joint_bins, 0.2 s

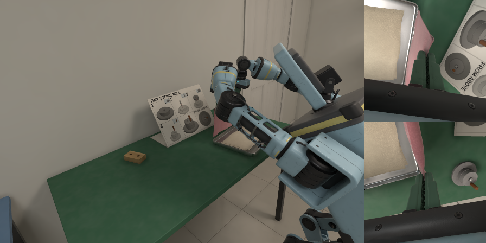R joints 146 17 -81 59 92 -103 -55, 656 -136 1010, 19 2 -98, 97 14 19, 2. L joints 151 7 -90 58 99 -100 -32, 634 54 1012, 20 3 -98, 97 12 20, 2. Torso joints 246. Base. Camera -69 860 1395, 73 -56 -40, -64 -76 -9

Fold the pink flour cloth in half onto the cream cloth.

128 129 128 130 128 128 129 7 128 128 128 129 128 128 129 7 128 128 128 128
